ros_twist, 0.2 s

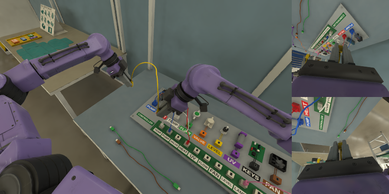R 425 120 271, -16 47 -87, -95 -32 0, 15. L 521 327 271, 16 -48 -87, 95 32 0, 15. Base. Camera 122 36 692, 61 30 -73, 45 -89 0

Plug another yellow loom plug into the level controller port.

right_twist: {linear: {x: 0.000, y: 0.000, z: 0.000}, angular: {x: 0.00, y: 0.00, z: 0.00}}
right_gripper: {position: 0.000}
left_twist: {linear: {x: 0.000, y: 0.000, z: 0.000}, angular: {x: 0.00, y: 0.00, z: 0.00}}
left_gripper: {position: 0.000}
cmd_vel: {linear: {x: 0.000, y: 0.000}, angular: {z: -0.62}}
